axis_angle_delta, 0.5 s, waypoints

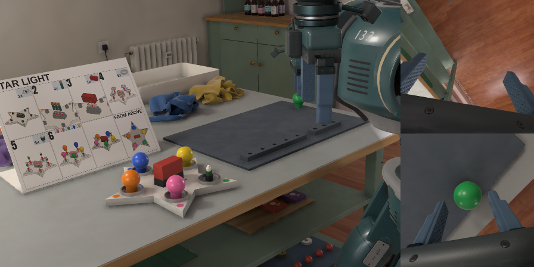R 104 -757 72, 0 0 -100, -3 -100 0, 58. L 268 319 329, 0 0 -100, 0 100 0, 110. Base. Camera 437 1125 562, 1 -95 -32, -100 1 -5

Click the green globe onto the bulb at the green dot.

right position: -0.1 -0.1 -3.4
left position: 0.0 0.0 0.0
base: 0.0 0.0 0.0
